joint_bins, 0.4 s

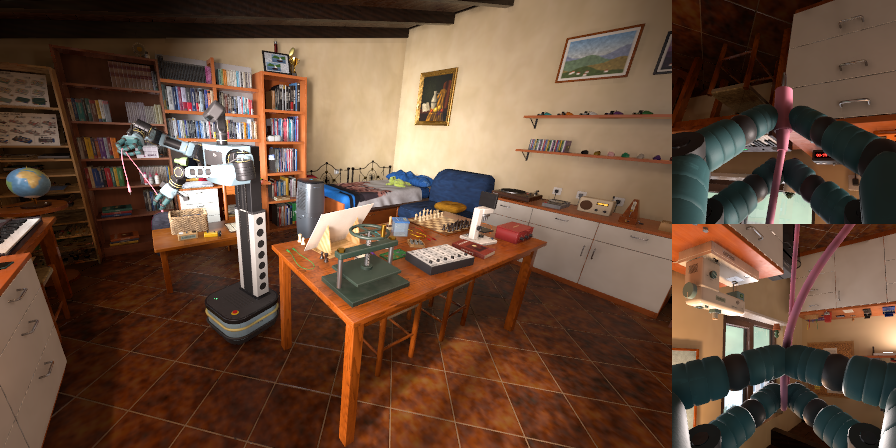R joints 116 40 -92 107 84 -44 -57, 549 12 1305, 61 61 -50, -71 71 0, 0, tips 19 -4 110, 19 6 109, -19 7 129, -19 -7 129. L joints 88 63 -95 125 -105 45 115, 473 96 1057, 40 -51 -76, 70 70 -11, 5, tips 18 10 131, 19 -11 131, -19 -5 130, -19 5 130. Torso joints 773. Base. Camera 989 1610 1457, -75 -58 -33, -62 78 4

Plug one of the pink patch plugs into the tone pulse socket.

128 128 128 128 128 128 128 0 128 128 128 128 128 128 128 128 128 128 128 128 128 128 128 128 128 128 128 0 129 127 127 127 128 128 128 128 128 128 128 128 128 169 126 118
